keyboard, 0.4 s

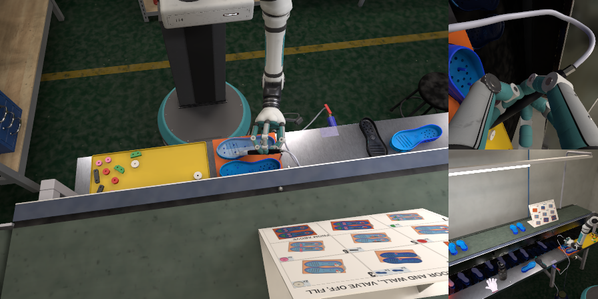R 143 900 426, -10 29 -95, -82 -57 -9, 16, tips 0 -10 139, 11 -10 141, 9 16 143, -7 18 143, -11 -10 141. Base. Camera 1035, 0 90 43, 100 0 0

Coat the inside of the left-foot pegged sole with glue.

> d50 r13 w20 k1 e3 l11 x15
